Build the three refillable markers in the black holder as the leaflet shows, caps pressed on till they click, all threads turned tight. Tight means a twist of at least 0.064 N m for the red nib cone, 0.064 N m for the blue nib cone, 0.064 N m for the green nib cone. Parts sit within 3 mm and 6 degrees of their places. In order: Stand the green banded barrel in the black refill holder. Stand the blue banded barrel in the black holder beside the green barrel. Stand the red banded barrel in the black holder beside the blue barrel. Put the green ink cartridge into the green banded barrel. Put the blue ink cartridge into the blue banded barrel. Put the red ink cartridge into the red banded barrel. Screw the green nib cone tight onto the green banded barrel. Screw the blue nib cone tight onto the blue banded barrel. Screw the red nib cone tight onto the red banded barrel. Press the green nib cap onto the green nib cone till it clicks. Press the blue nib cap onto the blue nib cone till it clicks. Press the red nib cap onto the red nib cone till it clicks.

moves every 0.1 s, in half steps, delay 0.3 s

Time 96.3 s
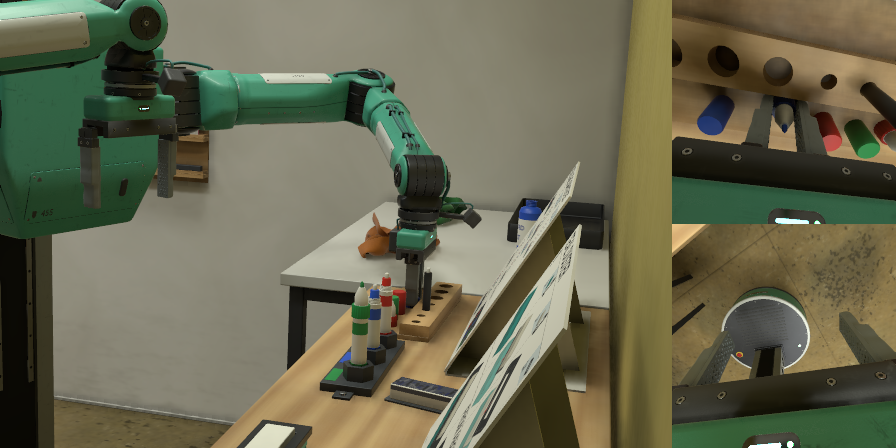C511 R437553550500600500441500419110e360512500 L536610655500600500471500404023e514527741

L496418492500474500500
L490412472500456500500e506468482
L482416446500442500500e516462456
L476432424502442500500
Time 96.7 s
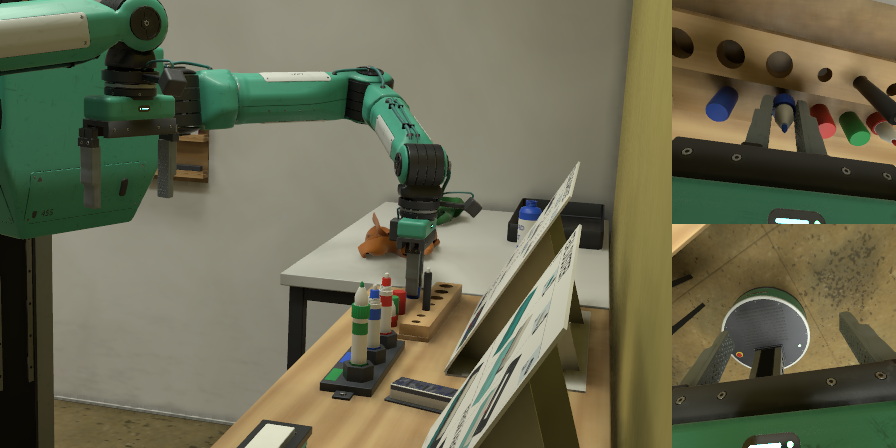C511 R438553550500600500441500419110e360512500 L536601654500600500478500402022e513524743

L474448410502446500500
L472462404500452500500
L470474402500458500500e520478404
L470482400500464500500e516480398
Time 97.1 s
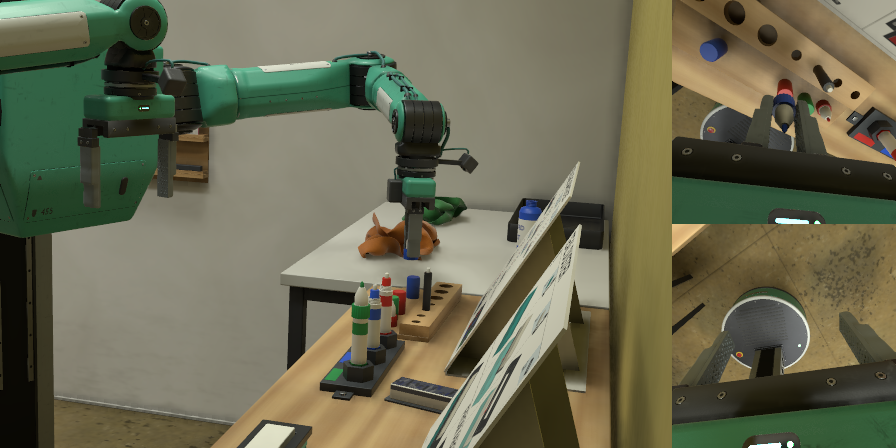C511 R437553550500600500441500419110e360511500 L533586644500600500514500401022e516518735

L472486398498468498500e512488398
L470490396498470498500e506490396
L470494398500474500500e500492394
L470494398500472500500e494494394
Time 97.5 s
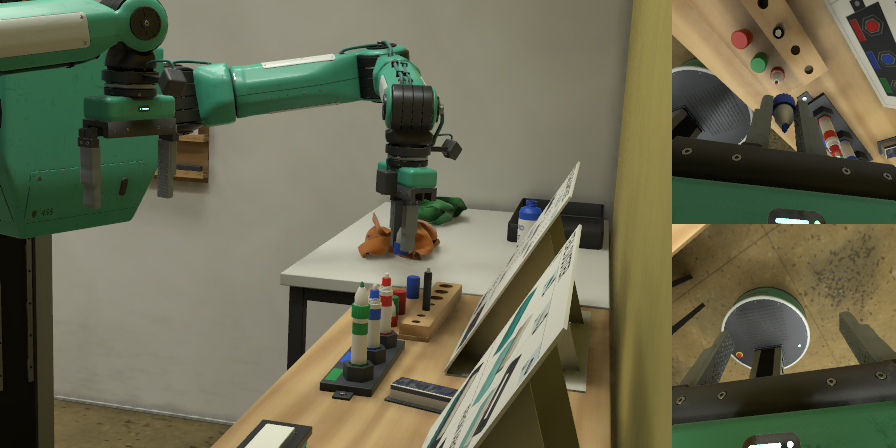C511 R437553550500600500441500419110e360511500 L527580622500600501545501411022e520513714

L470494398498468498500e488494396
L472498406498462498500
L476500416498458498500
L484504440498458500500
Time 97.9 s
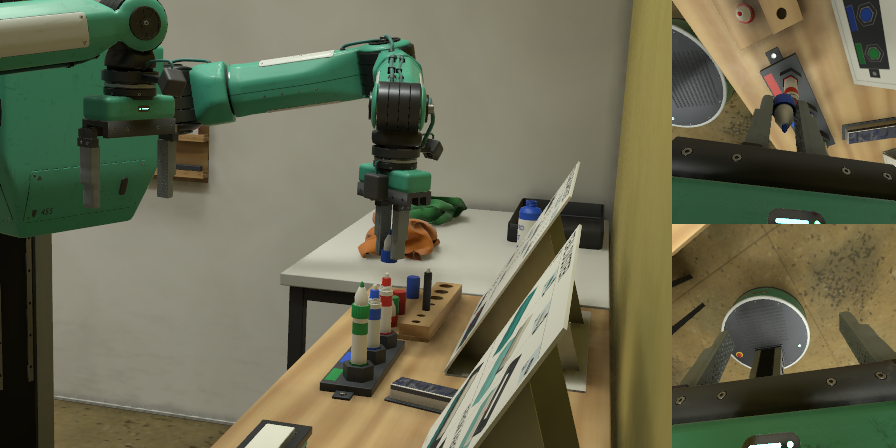C511 R437553550500600500441500419110e360511500 L521578598500600501564501423022e521511691

L490506466498462500500
L496502488498476500500
hold
L500498502
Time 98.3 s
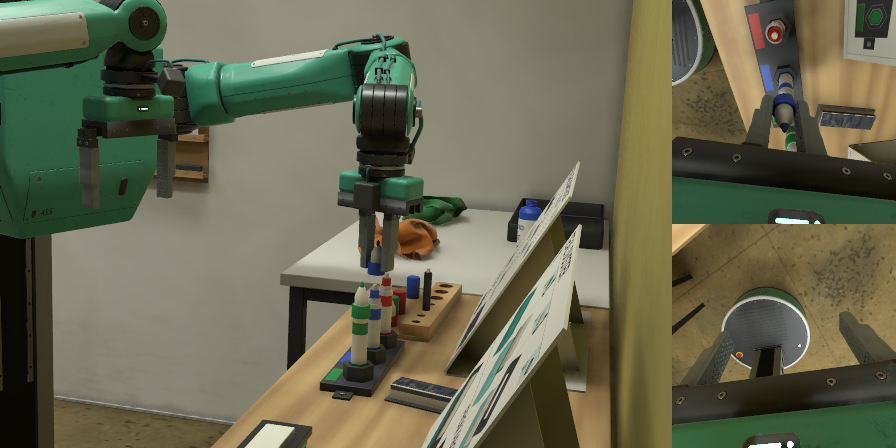C511 R437553550500600500441500419110e360511500 L516579580500600501584500446022e517511672

hold
hold
hold
L500498506
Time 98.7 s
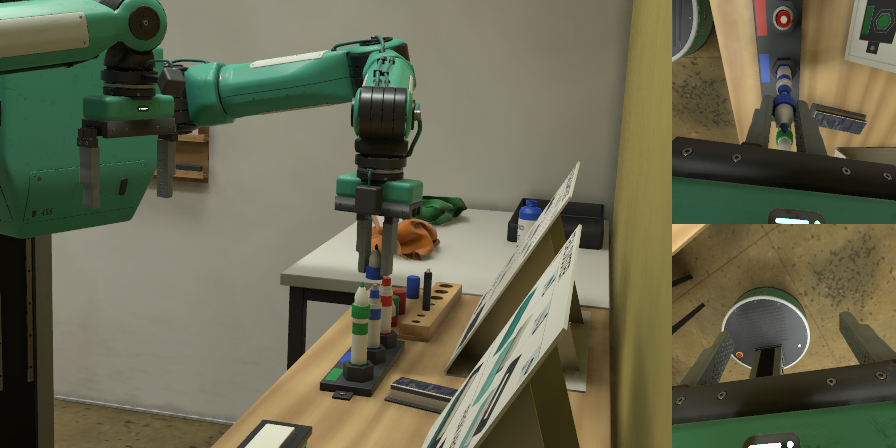C511 R437553550500600500441500419110e360511500 L516579578500600500589500455022e517512671

hold
L500498504
hold
hold
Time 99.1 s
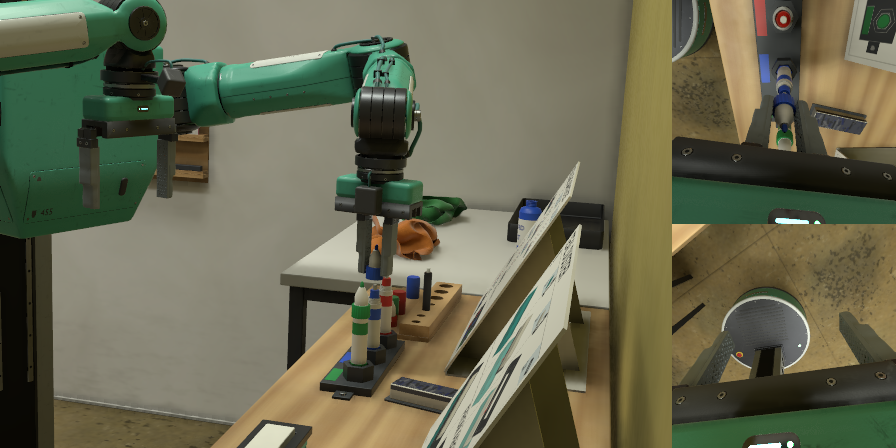C511 R437553550500600500441500419110e360511500 L516579578500600500589500455022e517512671

L500502502
L500504504
L500506504502498498500
L500510502
L498516502
L500520504
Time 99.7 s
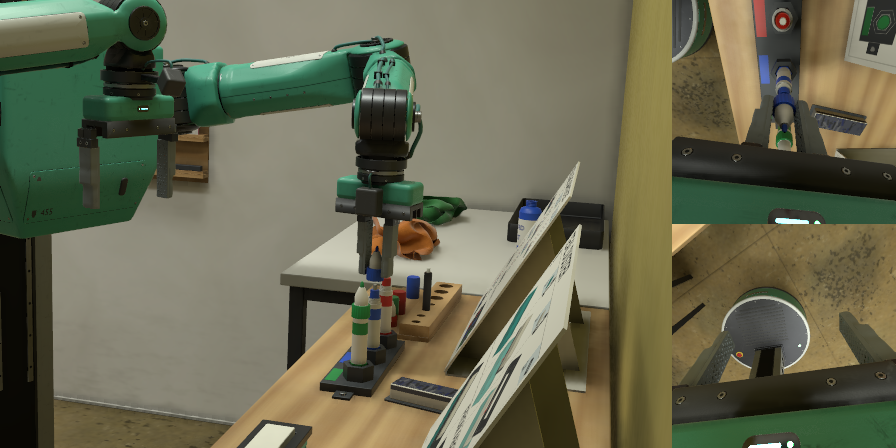C511 R437553550500600500441500419110e360511500 L516580578500600500589500455022e517512671

L500518504
L500514502e500508496
L498510502e498500492
L498508502e498502494
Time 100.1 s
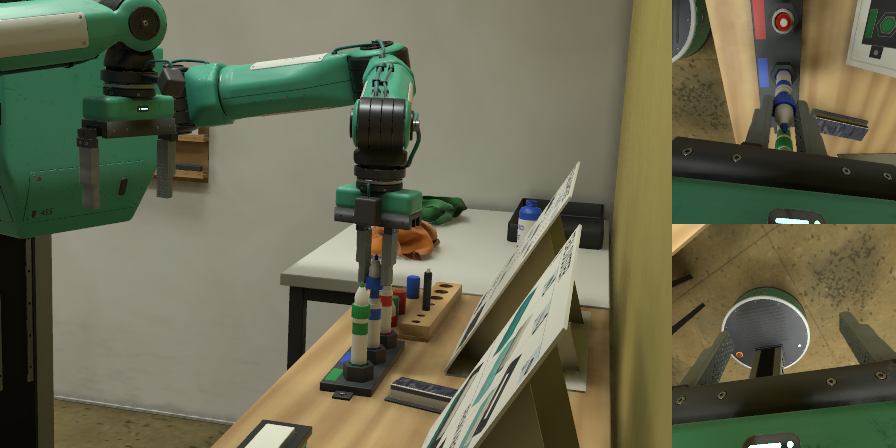C511 R437553550500600500441500419110e360511500 L516584579501600501590499456022e517514670

hold
hold
hold
hold
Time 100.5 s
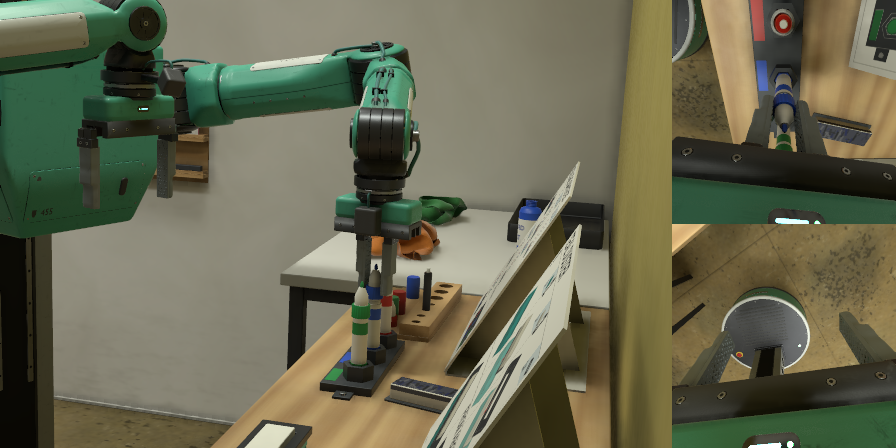C511 R437553550500600500441500419110e360512500 L516587579501600501590499456022e517514670

L498498502500550502500
L498498502500600502500e502514498
L498500502502616502500
L498500504502618502500e502516498
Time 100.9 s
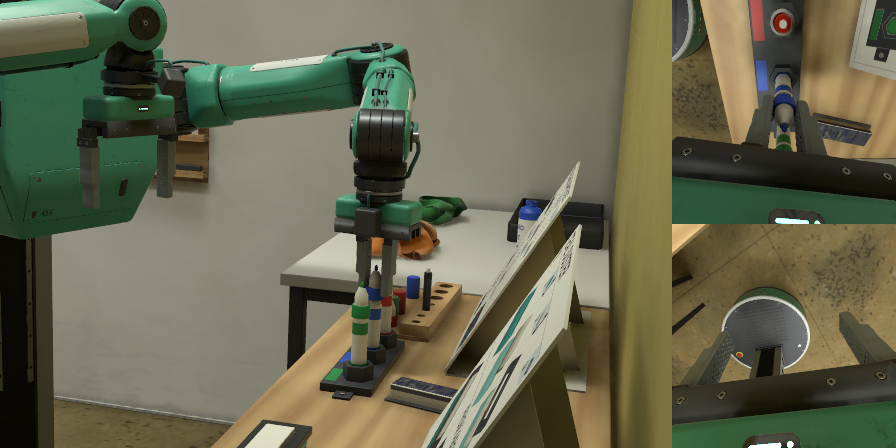C511 R437553550500600500441500419110e360512500 L516587578501600501587499451022e517514670

L498500504502618502500
L500500504502618502500e500512496
L500500504502616502500
L500500504502616500500e500512498
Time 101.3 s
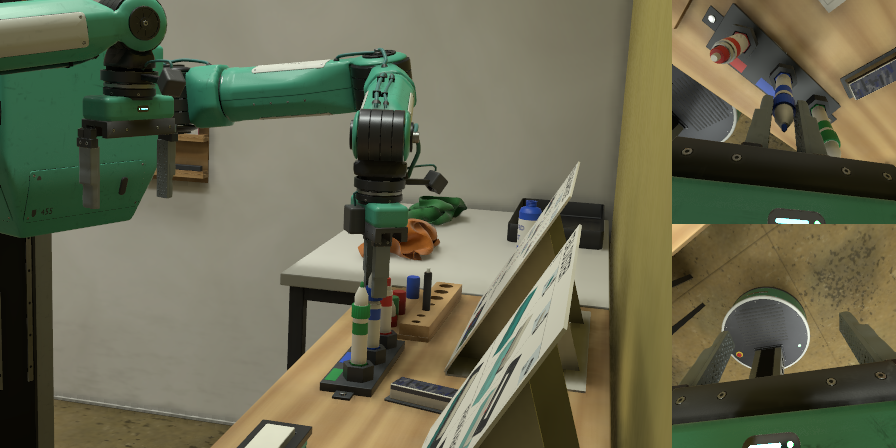C511 R437553550500600500441500419110e360511500 L516587578501600500518500402022e518517670

L500500504502618500500
L500500504502618500500e498504492
L500500502502618500500
L500500502502618500500
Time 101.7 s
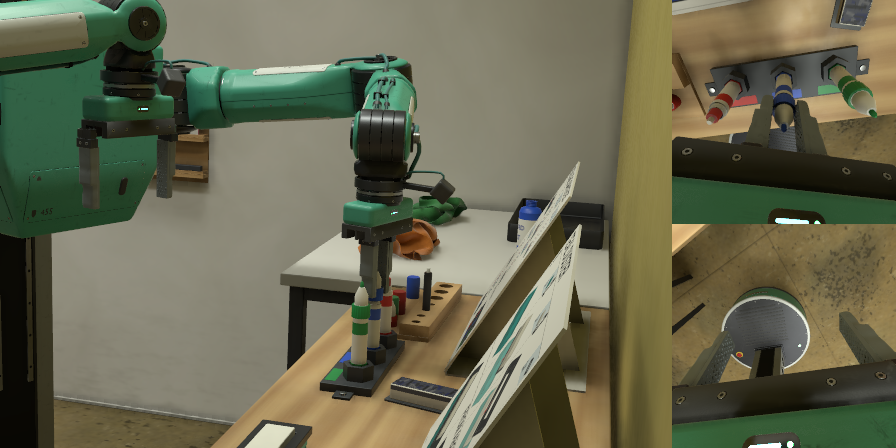C511 R437553550500600500441500419110e360511500 L516587578500600500435500424022e518519671

L500500504500618500500e500508496
L500500504500618500500
L500500504500616500500e500508498
L500500502500618500500
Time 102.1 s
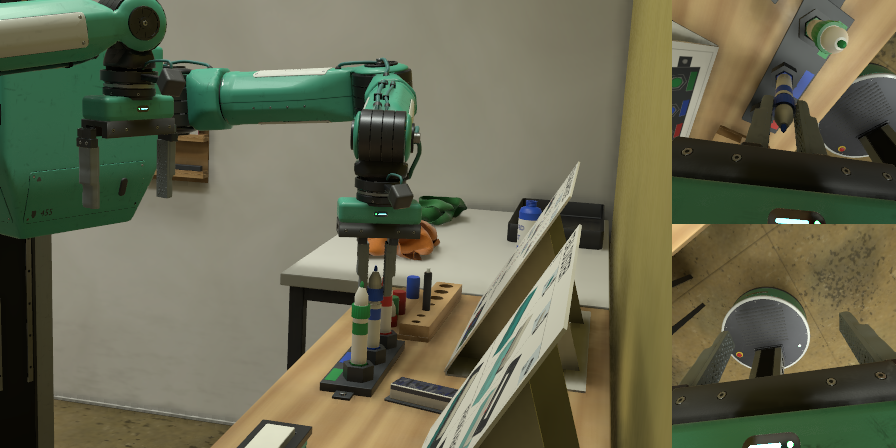C511 R437553550500600500441500419110e360512500 L516587578500600501400500504022e518521671

L500500502500618500500e498504492
L500500502500618500500
L500500502500618500500
L500502502500616500500e500508498
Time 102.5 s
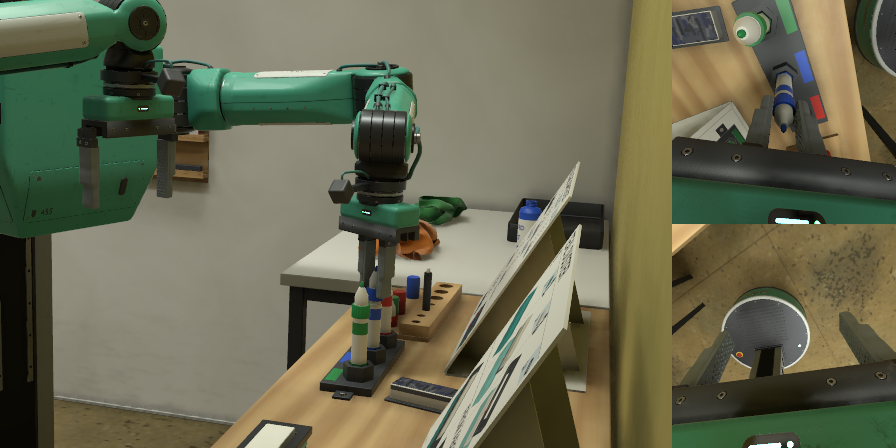C511 R437553550500600500441500419110e360511500 L516587578500600500441500581022e519523671

L500502504500616498500
L500502504500610498500e500506498
L500502502502568500500
L500502502502522500510
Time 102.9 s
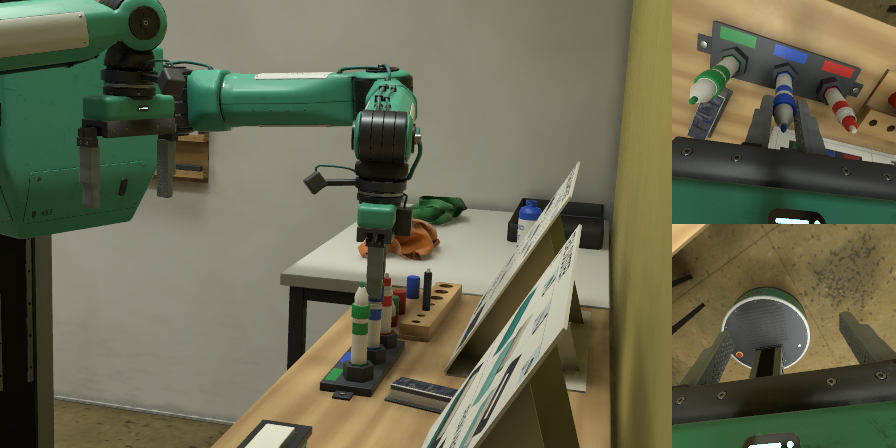C511 R437553550500600500441500419110e360511500 L516587578500600500526500597022e519524671

hold
hold
hold
L498496502500492500500
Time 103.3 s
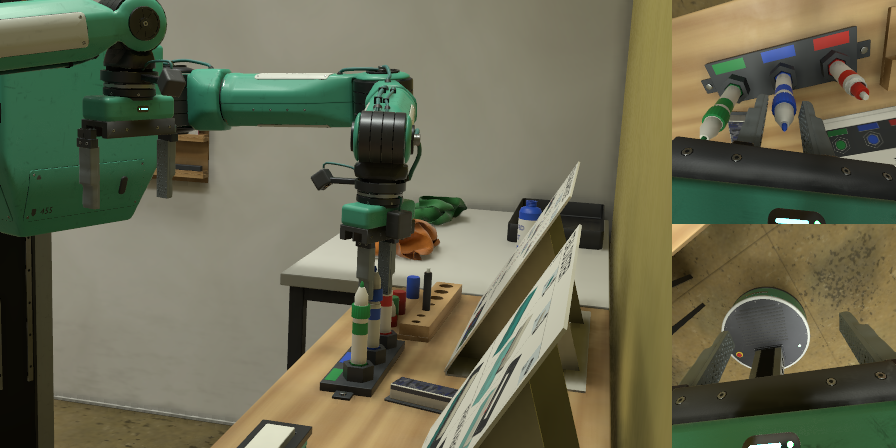C511 R437553550500600500441500419110e360511500 L516588579500600501563499578032e519524671

L498496502498452498500
L500498502498408498500e498492496
L500498502500386500500
L500496502500382500500
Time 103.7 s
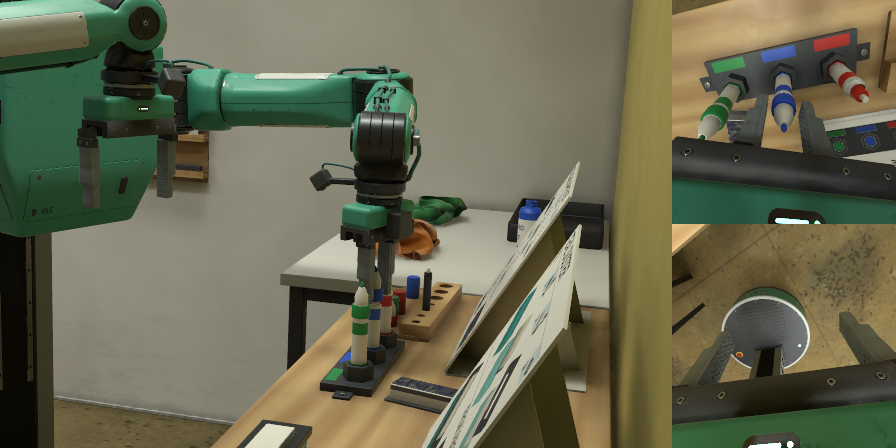C511 R437553550500600500441500419110e360511500 L516588579500600501557499582032e519524671

L498496502500382498500e498498494
L498500504500384498500
L498498502498384500500e500498498
L500498502498384500500
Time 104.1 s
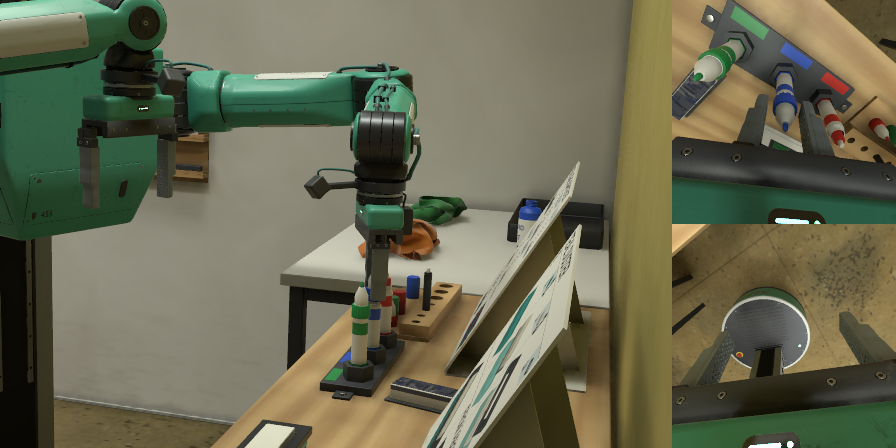C511 R437553550500600500441500419110e360512500 L516588578501600501475500597032e519523671

L500498502500384500500e498496494
L498500502500382500500
L500498502500384498500e498494496
L500500504500384500500
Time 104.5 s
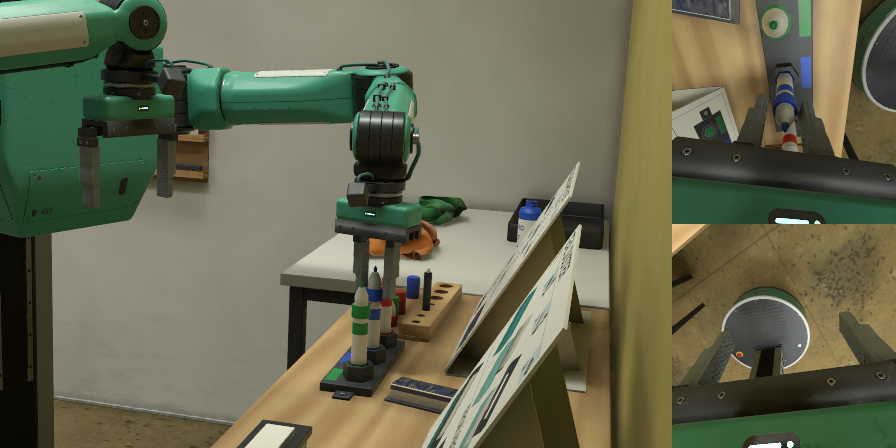C511 R437553550500600500441500419110e360511500 L516588579501600500409500542032e519522671

L498498502500384500500e498494498
L500498502500382498500
L500496500500382498500e498494498
L498498502498382500500
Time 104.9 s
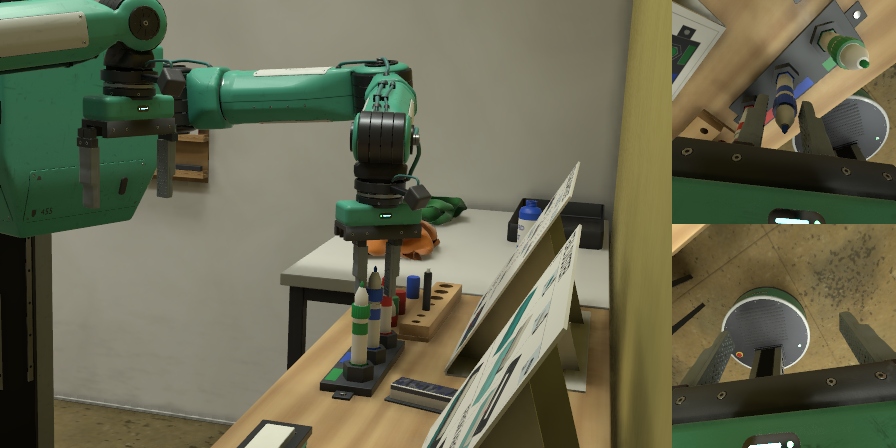C511 R437553550500600500441500419110e360511500 L516588579500600501410501456032e518521671

L498498502498384500500e498492498
L500498504500384500500
L500496502500384498500e496488494
L500500502500384498500
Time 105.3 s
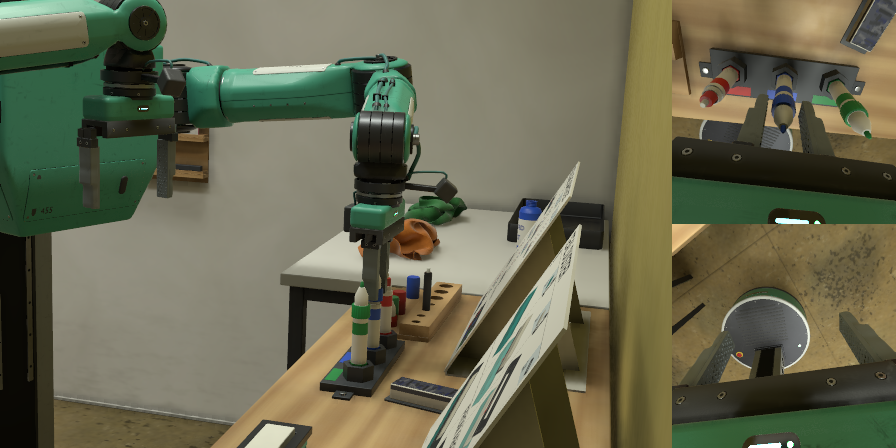C511 R437553550500600500441500419110e360511499 L516588578500600501479501402032e518519671

L498498502498382498500
L498498502498390500500e498494496
L500498502500434500500
L500498502500478500500
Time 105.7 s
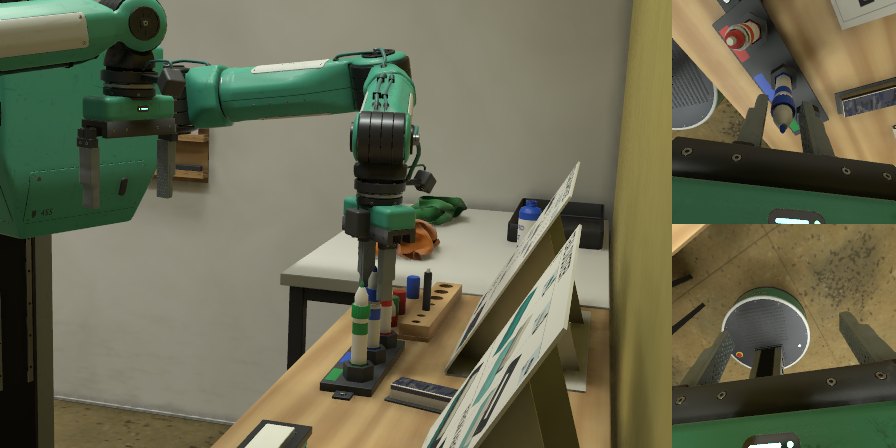C511 R437553550500600500441500419110e360511500 L516588578501600501563500422032e518517670

hold
hold
L500498504500500500485
hold
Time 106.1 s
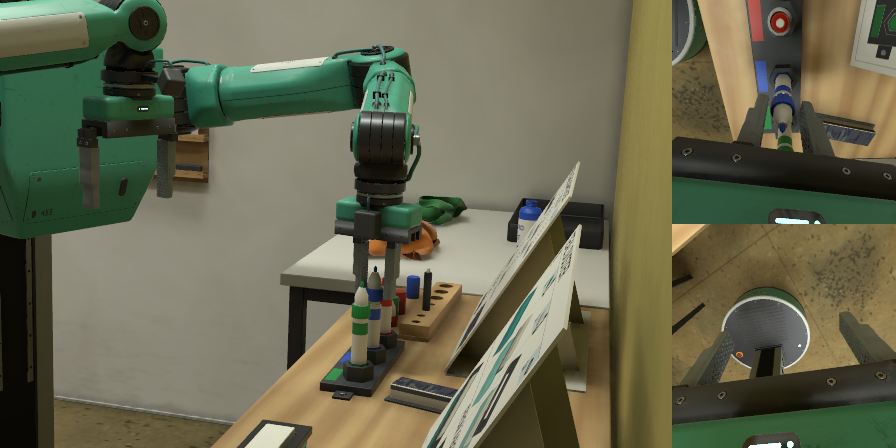C511 R437553550500600500441500419110e360512500 L516588578500600501589500454032e517515670

hold
L498498502
L498498502500508500500
L498498502500550500493
L498498502500594500504e500508496
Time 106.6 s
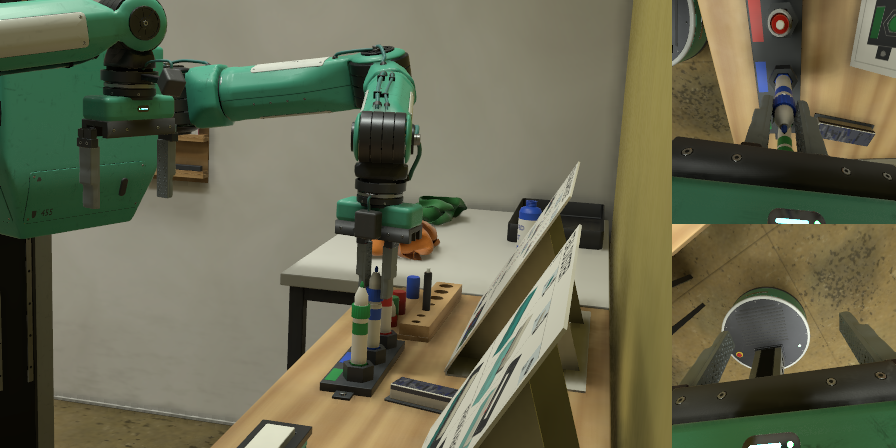C511 R437553550500600500441500419110e360512500 L516588579500600501589500454023e517515670

L498498502500614502500
L498498502500618502500
L500500504500616502500e502514498
L500500504502618500500
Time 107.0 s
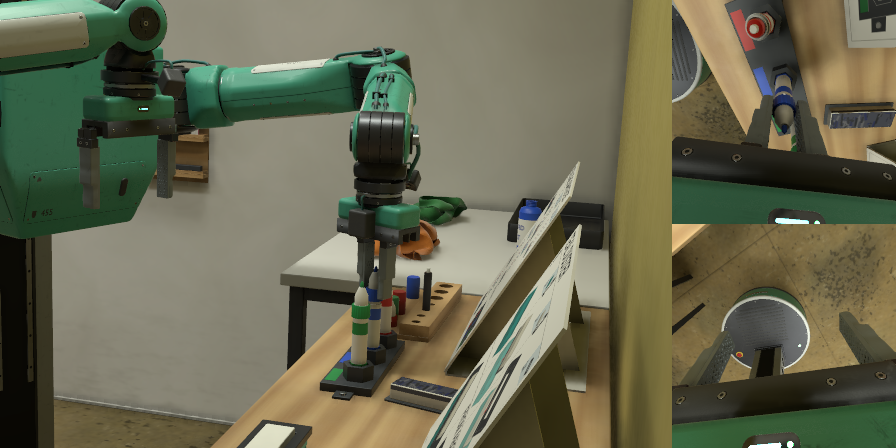C511 R437553550500600500441500419110e360512500 L516588578501600501566500425023e518516670

L498500502502618500500e498506494
L498500502502618500500
L498498504502616500500
L500498504502616502500e500510496
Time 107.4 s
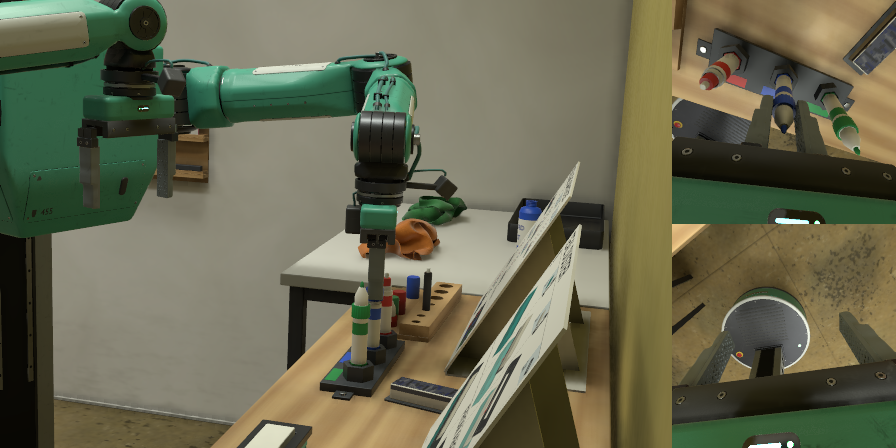C511 R437553550500600500441500419110e360511500 L516588578501600500482500402023e518519671

L500498504502618500500
L500498502500618500500e500508496
L500498502500618500500
L500498502502616500500e498504494
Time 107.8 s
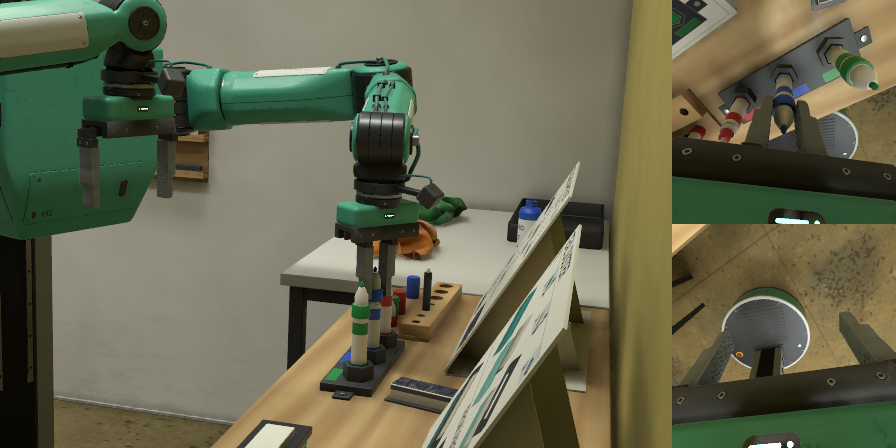C511 R437553550500600500441500419110e360512500 L516588578500600500412500452023e518521671

L500500504500618500500
L500498502500618500500e500508500
L500498502500618500500
L498498502500618500500e498502492
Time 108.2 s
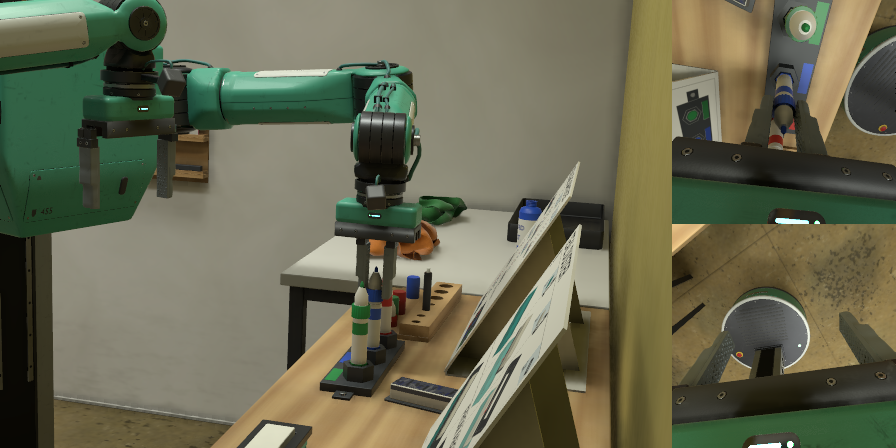C511 R437553550500600500441500419110e360511500 L516588578500600501408500539023e519522671

L498498502500616500500
L498498502500618500500
L500498504500618500500e500508496
L500498504500608500500
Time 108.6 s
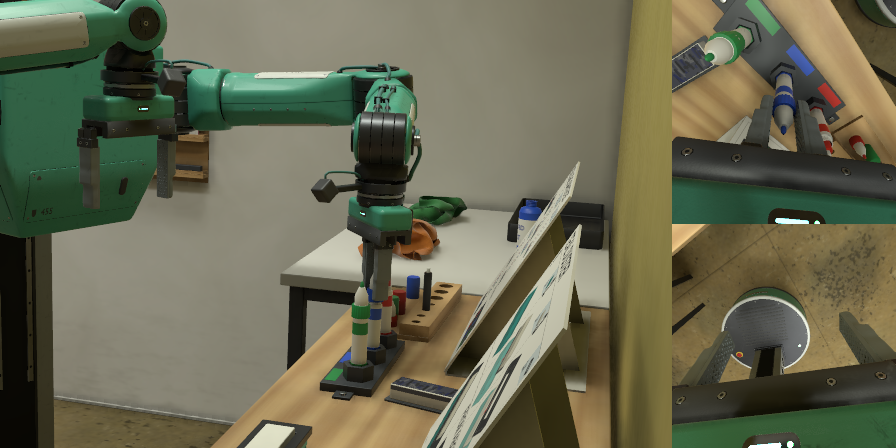C511 R437553550500600500441500419110e360511500 L516588578500600501473500596023e519523671

L500498504500568500500
L500498504502524500510
hold
hold
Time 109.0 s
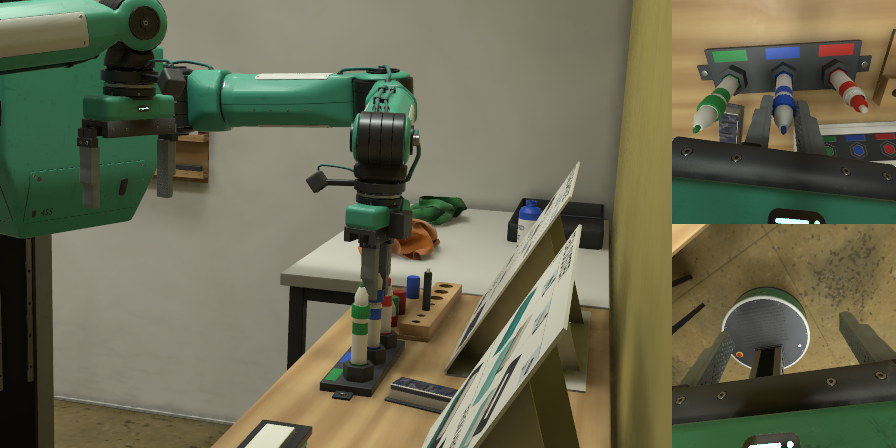C511 R437553550500600500441500419110e360511500 L516588578501600500556500583023e519524671

hold
L498498500500490500500
L498498500498450500500e498494494
L498500502498406498500
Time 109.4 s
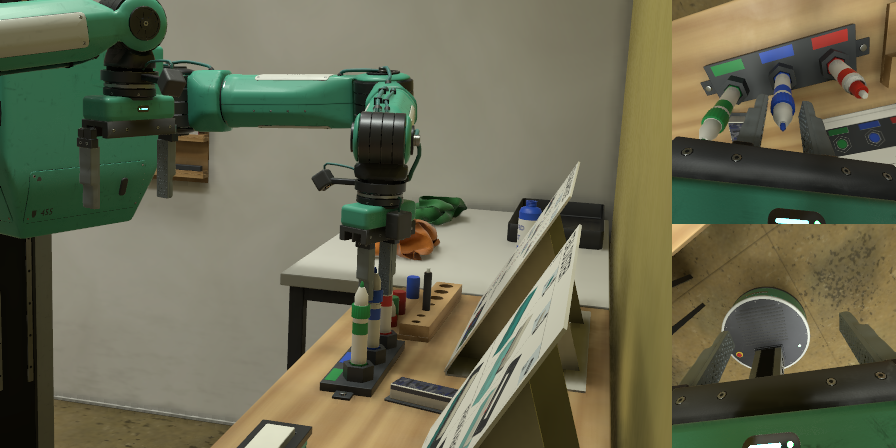C511 R437553550500600500441500419110e360511500 L516588579501600501565499576033e519525671

L500498504500386498500
L500498502500384500500e498494494
L500498502500384500500
L498498502500384498500
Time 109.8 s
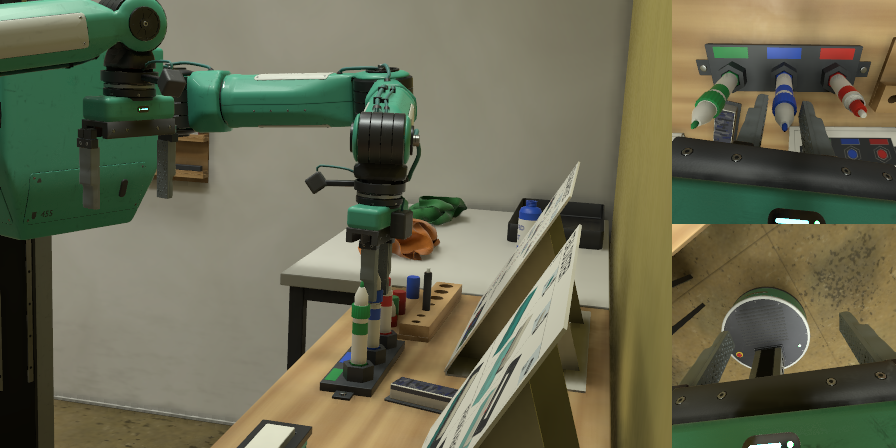C511 R437553550500600500441500419110e360512500 L516588578501600500532499595033e519524671

L498498502500382498500e498498494
L500498502498382500500
L500498502498384500500e500498498
L498498504500384500500
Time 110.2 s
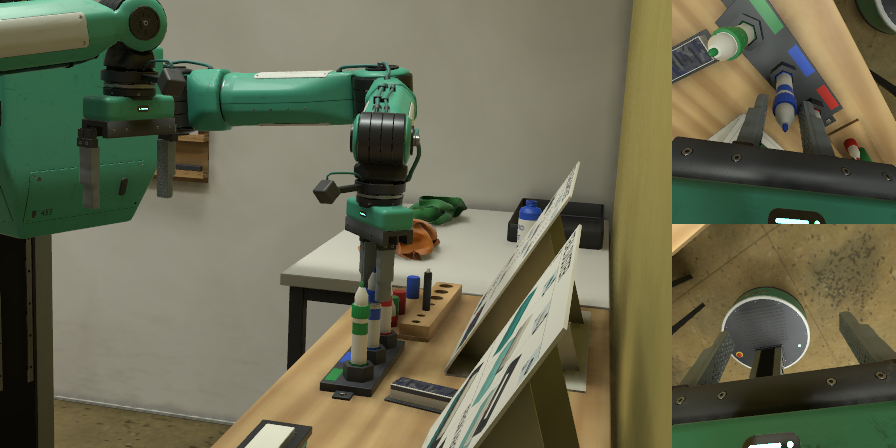C511 R437553550500600500441500419110e360512500 L516588579501600501446500584033e519523671

L498498502500382500500e498496496
L498500502500382500500
L500498502500384498500e498494496
L500496502500382498500
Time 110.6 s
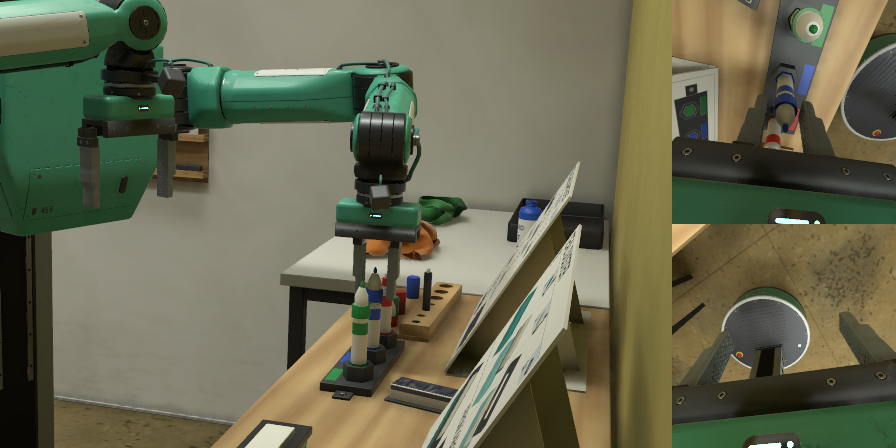C511 R437553550500600500441500419110e360511499 L516588579501600500401501511033e519522671

L498498502500382500500e496490494
L500500502498382500500
L500496502498384498500
L500496504500382498500e498492494
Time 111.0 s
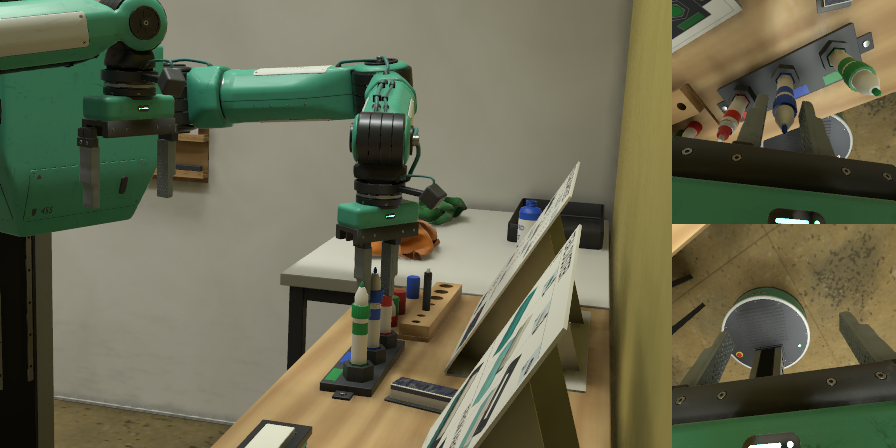C511 R437553550500600500441500419110e360511499 L516588579501600501429501429033e518520671

L498498504500384500500
L498498502498392500500
L500500502498432500500
L500498502500476500500
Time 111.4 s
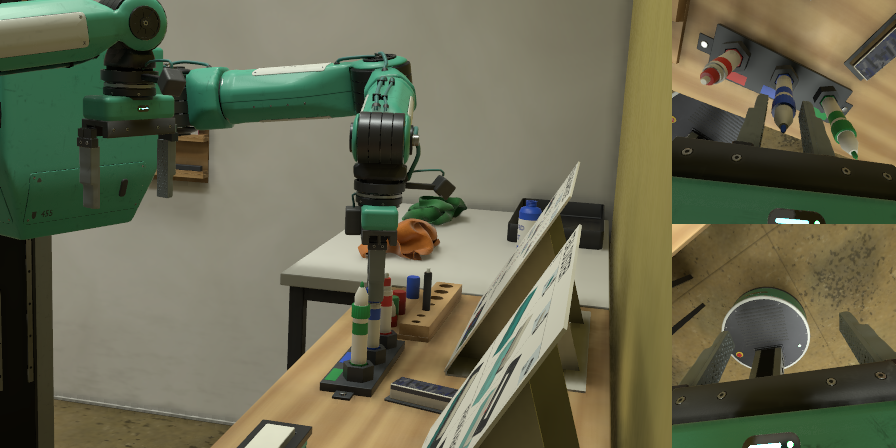C511 R437553550500600500441500419110e360511500 L516588579501600501512501401033e518518670

hold
hold
L500498502500500500484
hold
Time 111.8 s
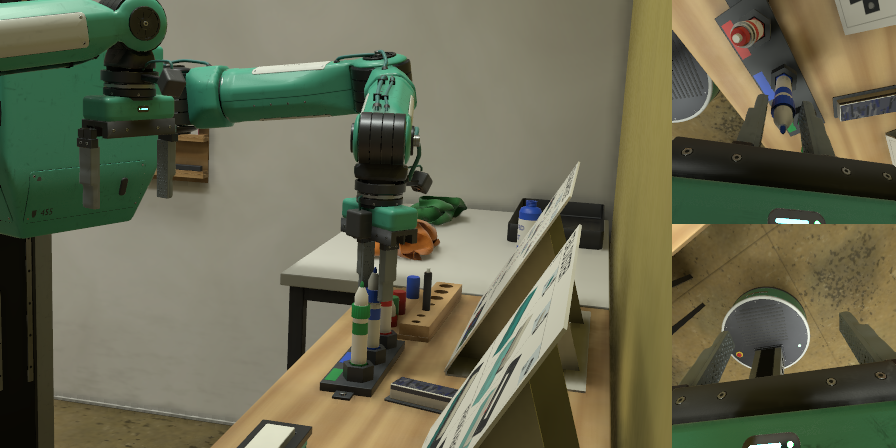C511 R437553550500600500441500419110e360511500 L516588579500600501560500420033e518518670

hold
hold
L498498502500528500500e498498496
L498498502500576500500
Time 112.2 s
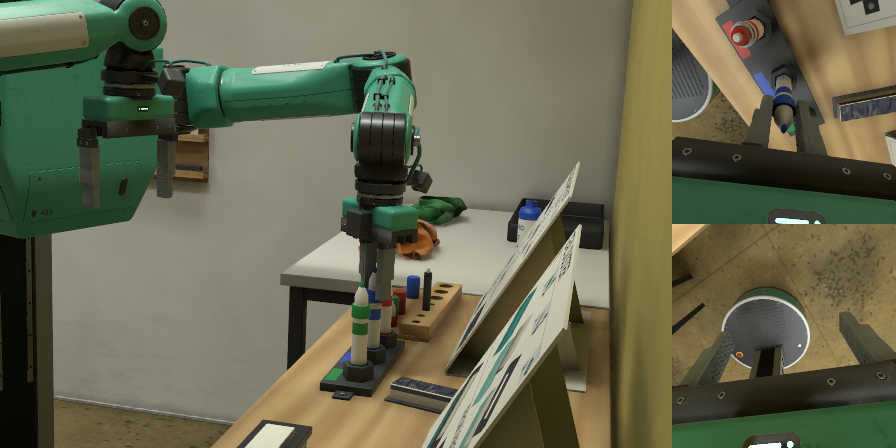C511 R437553550500600500441500419110e360511500 L516588579500600501560501420023e518518670

L498498502500606500500e500508496
L498498502500616502500
L500498502500618502500e502514500
L500500504500616502500
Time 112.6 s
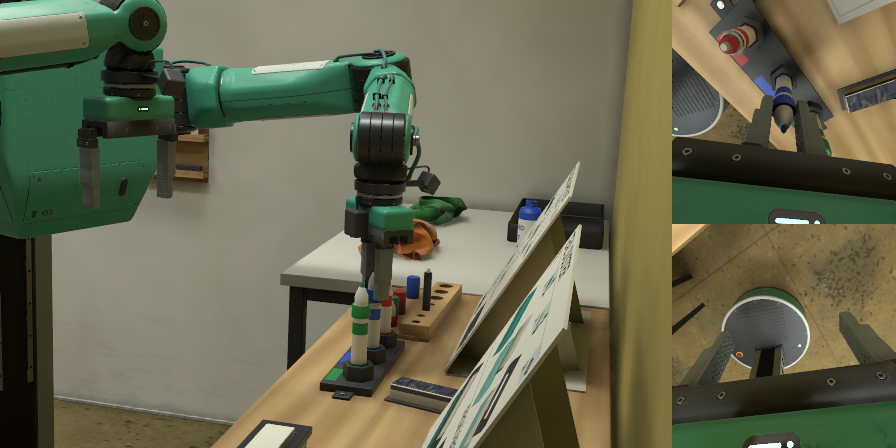C511 R437553550500600500441500419110e360512500 L516588578501600501536500407023e518518670

L498500504500616500500e500508496
L498500502502618500500
L500498502502618500500e498506492
L500498502500618500500
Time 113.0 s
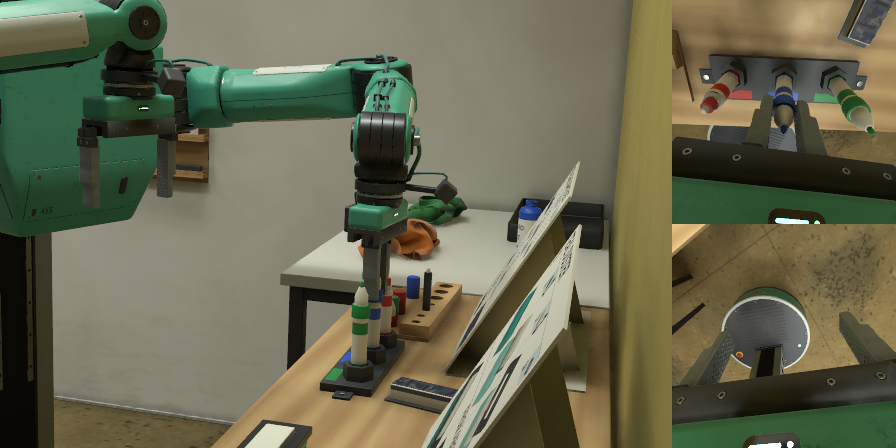C511 R437553550500600500441500419110e360511499 L516588578500600500451500413023e518520671

L500498504500616500500
L500498504500618500500e500508498
L500498504502618500500
L500498502502618498500e498504494
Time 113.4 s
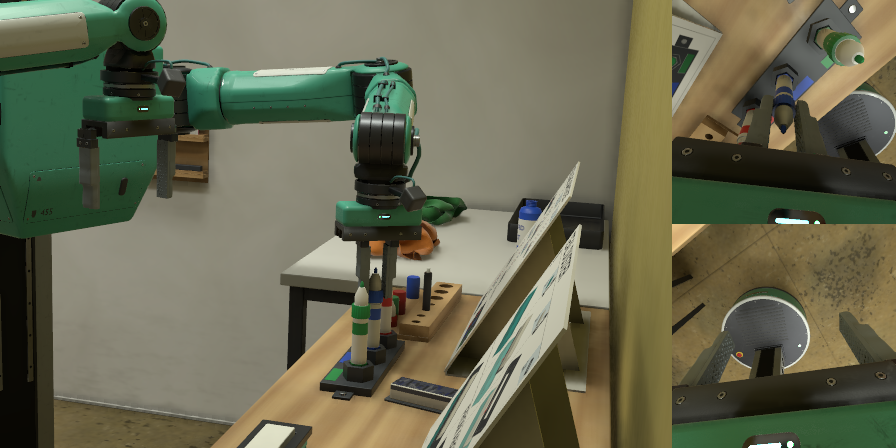C511 R437553550500600500441500419110e360511500 L516588578500600500401500484023e519521671

L498498502500616500500
L498498502500616500500e500508498
L500498502500618500500
L500498502502618500500e498502494
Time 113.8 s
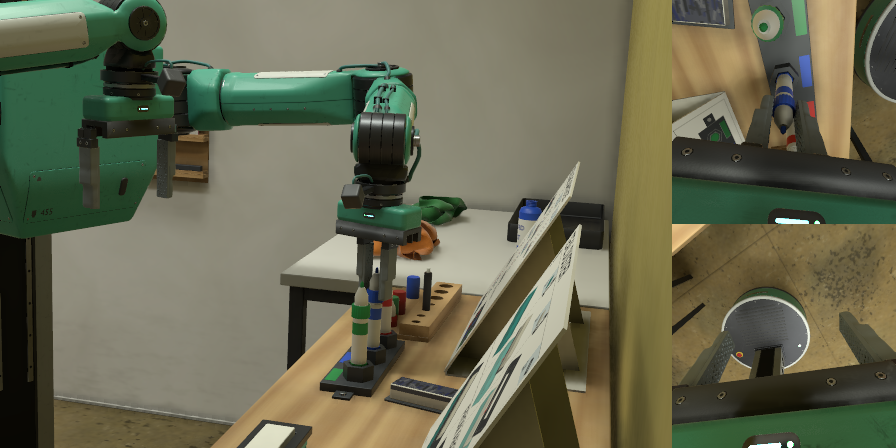C511 R437553550500600500441500419110e360511500 L516588578501600501426500567023e519523671

L500500504502616500500
L500500504500616500500e500506500
L500500504500618500500
L500498504502618500500e498504492
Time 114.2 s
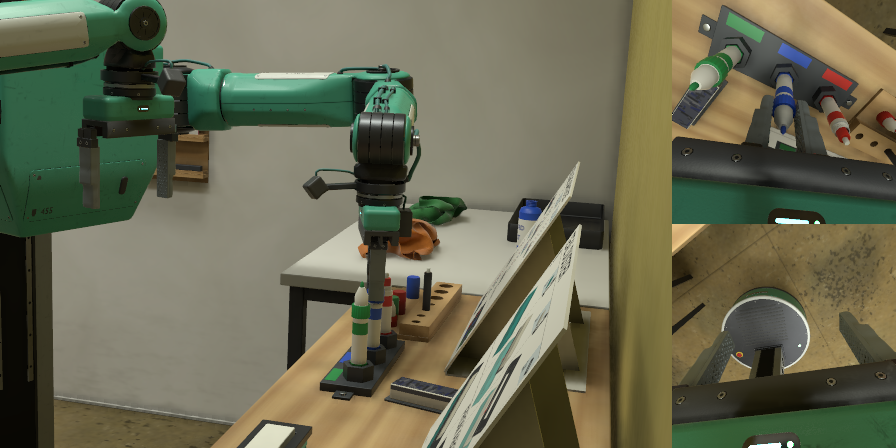C511 R437553550500600500441500419110e360511500 L516588578501600501517499599023e519524671

L500498504502590500500
L500498502500542500500
L500498502500510498510
hold
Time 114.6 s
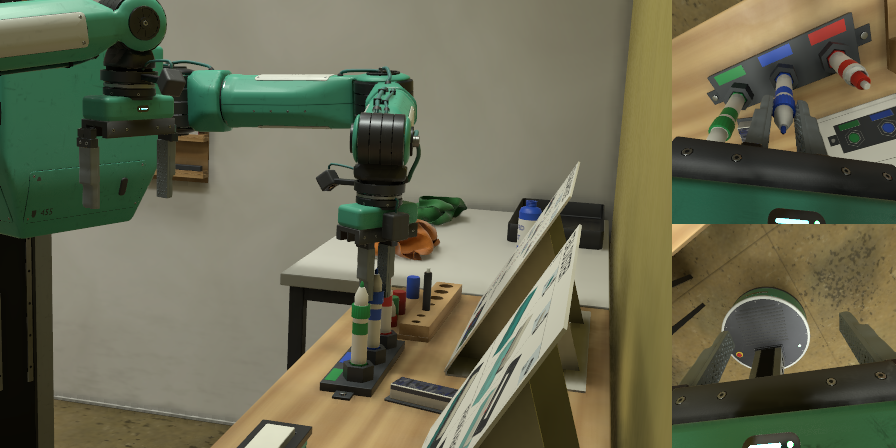C511 R437553550500600500441500419110e360511500 L516588578500600500582500557023e519525671

L500498502500500500500
L498498502
L498498502500474500500
L498498502500426498500e498494494
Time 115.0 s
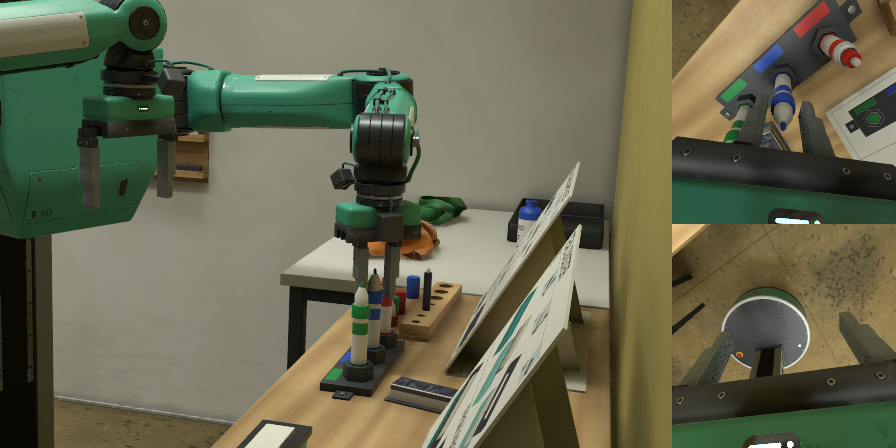C511 R437553550500600500441500419110e360511500 L516588579501600501591499541033e519525671

L498498502500394498500
L498498502500384500500
L500500504498382500500e500502498
L500498502498382498500
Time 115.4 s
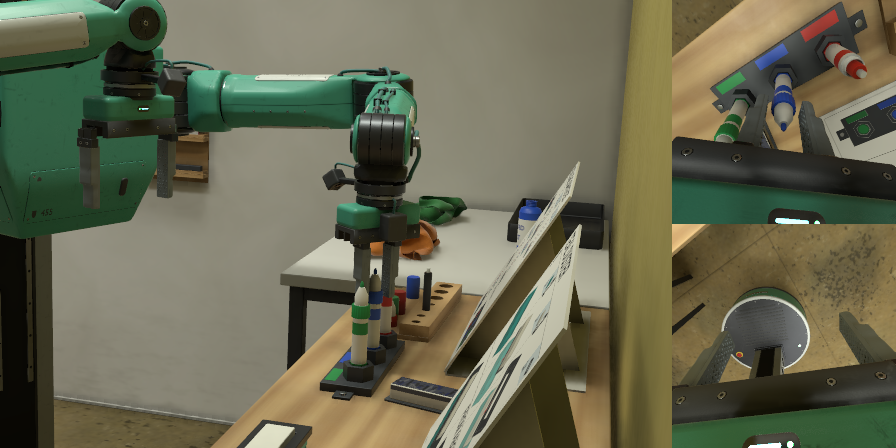C511 R437553550500600500441500419110e360511500 L516588578501600501578499563033e519524671

L500496502500382498500e498494496
L498498502500382500500
L500498502500384500500e498496496
L500498502500384500500
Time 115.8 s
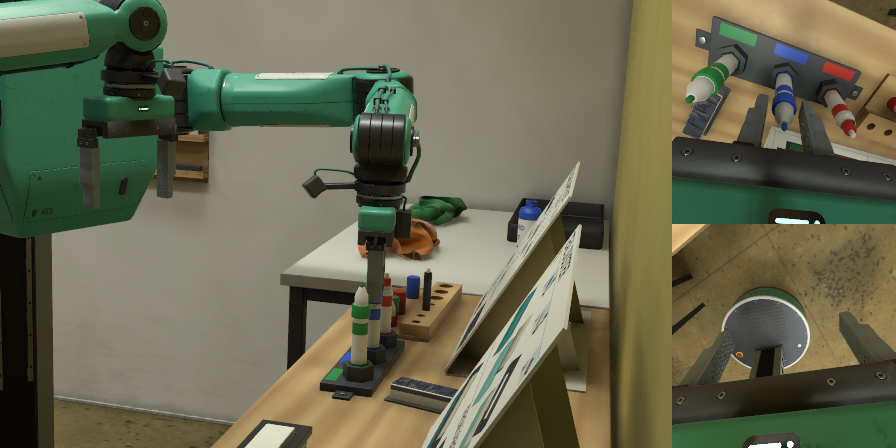C511 R437553550500600500441500419110e360511500 L516588578501600500500500600033e519524671

L498498502500384498500e498494496
L498498502500382498500
L500498502498382500500e498494494
L500500502498384500500
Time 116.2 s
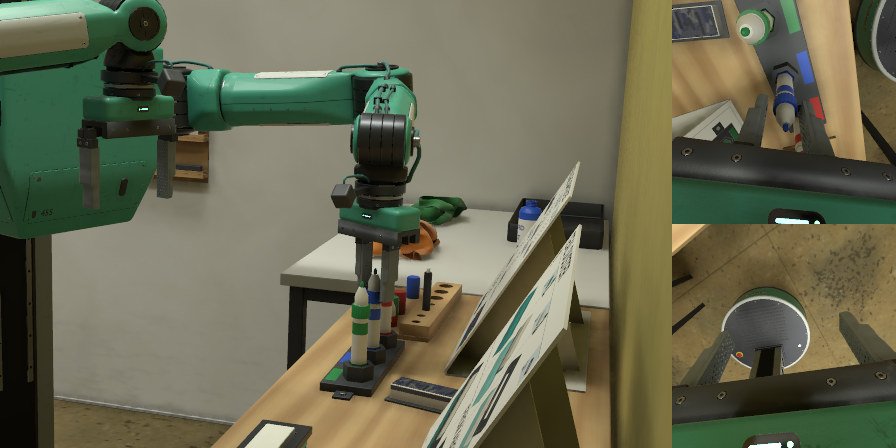C511 R437553550500600500441500419110e360512500 L516588578501600501422500562033e519523671

L500498502500384500500
L498496502500384500500e498494494
L498498504500382498500
L498498502500382498500
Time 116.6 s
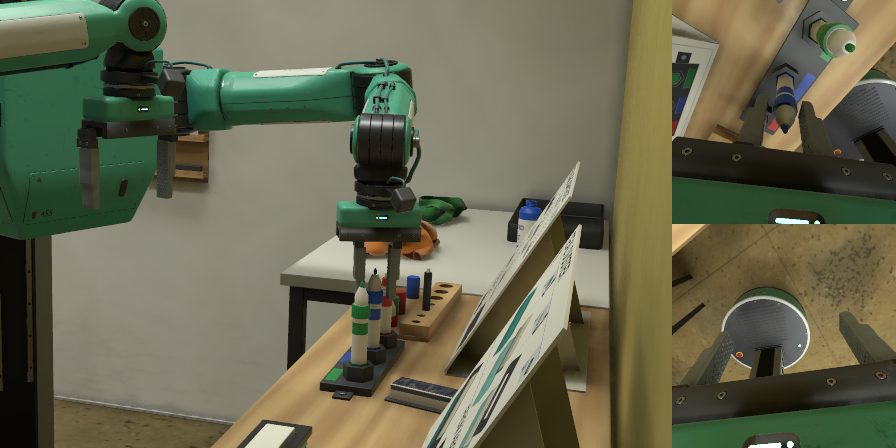C511 R437553550500600500441500419110e360512500 L516588578501600500403501477033e518521671

L500498502498382500500e498494494
L500498502498384500500
L500498504500410500500
L498500504500456500500
